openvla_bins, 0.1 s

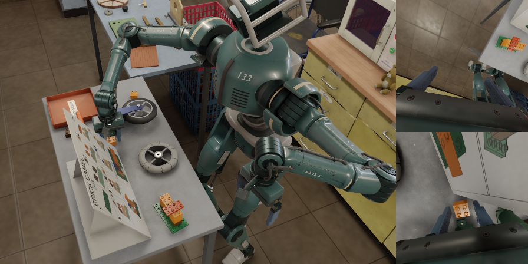R -344 31 1503, -5 70 71, -94 20 -26, 52. L 152 194 1015, -5 70 71, -57 -60 55, 110. Base. Camera 1129, 5 -70 -71

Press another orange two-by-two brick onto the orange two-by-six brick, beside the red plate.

128 128 128 128 128 128 121 128 128 128 128 128 128 255 128 128 128
